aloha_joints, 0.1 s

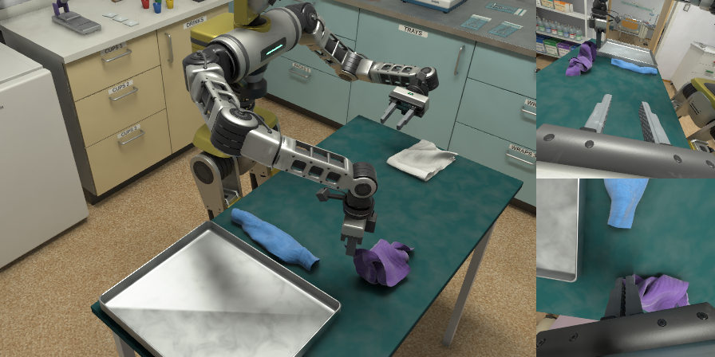R joints 94 40 -114 73 -80 71 12, 533 -275 102, -1 0 -100, -33 94 0, 3. L joints 19 41 -10 91 116 -91 -76, 408 190 174, -8 -95 -31, -100 9 0, 44. Torso joints 480. Base. Camera 881 -1111 1003, -45 64 -62, 81 58 1
[0.336, 0.724, -0.180, 1.590, 2.019, -1.581, -1.332, 0.40, 1.647, 0.691, -1.996, 1.277, -1.396, 1.238, 0.209, 0.03, 0.480, 0.000, 0.000, 0.000]

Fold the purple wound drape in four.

[0.336, 0.724, -0.180, 1.589, 2.018, -1.581, -1.333, 0.40, 1.709, 0.681, -1.971, 1.298, -1.375, 1.311, 0.237, 0.03, 0.480, 0.000, 0.000, 0.000]
